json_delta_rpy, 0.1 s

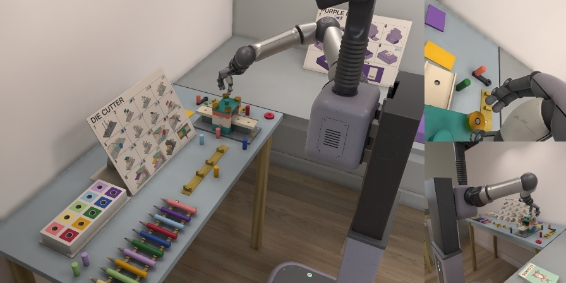R 532 -264 148, 1 0 -100, 86 -50 0, 32, tips 12 17 104, 20 62 105, 5 62 106, -8 34 55. Base. Camera -127 1102 1007, 38 -72 -59, -88 -47 0

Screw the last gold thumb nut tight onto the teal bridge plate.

{"arm": {"position": {"x": 0.0, "y": 0.0, "z": -6.0}}}
